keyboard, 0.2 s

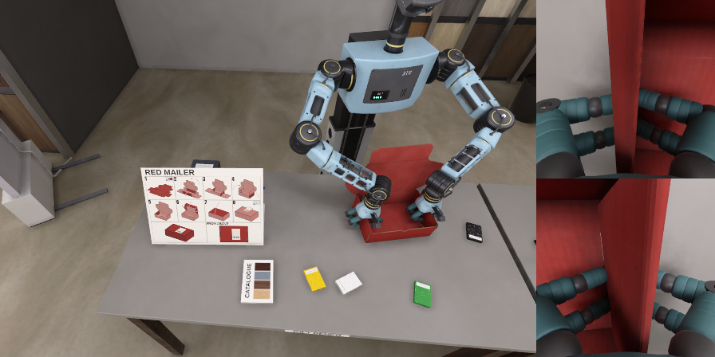R 351 980 614, -9 100 -1, -99 -9 -11, 27, tips 19 -24 110, 19 20 109, -19 20 109, -19 -23 109. L 600 979 642, 10 100 1, -99 10 -11, 4, tips 19 14 109, 19 -6 100, -19 -6 100, -19 14 109. Base. Camera 986, -1 75 66, 100 1 0

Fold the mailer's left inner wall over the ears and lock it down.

R> x13 thumb 0 4 -1 index 0 -4 -2 middle 0 -4 -2 ring 0 4 -1 L> x3
